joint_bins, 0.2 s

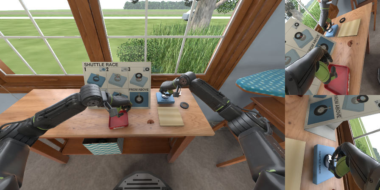R joints 63 36 -57 81 67 -62 -26, 614 -169 40, 22 -14 -97, 54 84 0, 0, tips 18 37 107, 19 53 108, 7 44 67, -10 42 60, -21 40 55. L joints 58 45 -55 125 61 -77 25, 421 95 81, 1 -1 -100, -72 70 -1, 7, tips 18 -31 107, 18 -63 108, 6 -44 74, -10 -40 66, -21 -39 60. Torso joints 221. Base. Camera 105 -1 506, 74 0 -68, -1 -100 0

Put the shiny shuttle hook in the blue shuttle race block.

128 128 128 128 128 128 128 0 128 126 130 128 130 129 128 128 128 128 128 128 128 128 128 128 128 128 128 128 128 128 19 128 128 128 128 128 128 128 128 128 128 128 128 128 128 128 128 128 128 128
